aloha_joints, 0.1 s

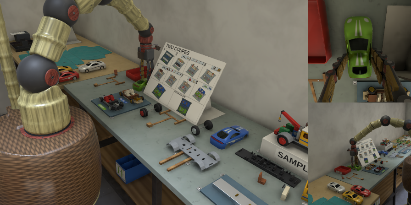R joints -27 37 29 60 0 53 -156, 673 324 52, 0 -1 -100, 6 -100 1, 60. Torso joints 190. Base. Camera -147 -896 647, 52 72 -46, 81 -58 1
[-0.468, 0.654, 0.508, 1.053, -0.008, 0.920, -2.726, 0.45, 0.190, 0.000, 0.000, 0.000]

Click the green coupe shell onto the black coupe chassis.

[-0.468, 0.653, 0.508, 1.053, -0.008, 0.919, -2.726, 0.21, 0.190, 0.000, 0.000, 0.000]
